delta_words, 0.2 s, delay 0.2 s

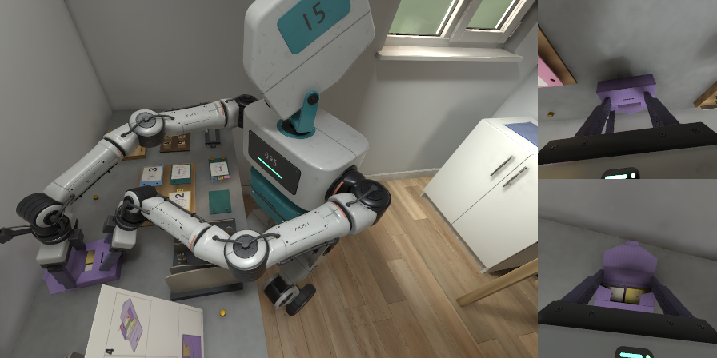R -498 726 302, -16 99 -5, -28 0 96, 106. L -411 700 329, -55 82 -16, 28 0 -96, 76. Base. Camera 1569, 6 72 69, 100 -9 0

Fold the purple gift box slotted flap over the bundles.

R right 21 down 3 away 6 L right 16 down 5 away 4 tipaway 0 B500500500
